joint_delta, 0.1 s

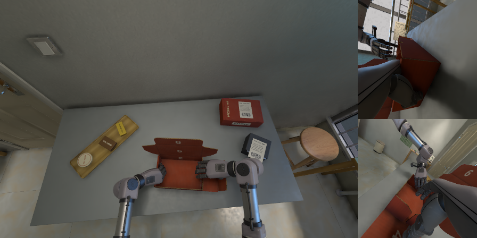R joints -10 4 113 53 -95 -77, 320 -136 115, 1 20 -98, 5 98 20, 85, tips 15 -5 124, 25 96 126, 5 95 125, -15 96 122, -38 92 108. L joints -18 -5 100 49 -61 -127, 357 107 26, 61 -13 -78, 11 99 -8, 4, tips 14 -36 123, 21 -55 123, 5 -55 125, -11 -55 121, -30 -55 109. Torso joints 592. Base. Head 0 63. Camera 223 0 905, 45 0 -89, 0 -100 0

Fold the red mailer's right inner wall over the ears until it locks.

R498502502501500501509t500497500i501503500m500506500r499505500l499506497 L499505482525519465496t505473487i499507496m500508496r500503499l500501500 T499 B500500500
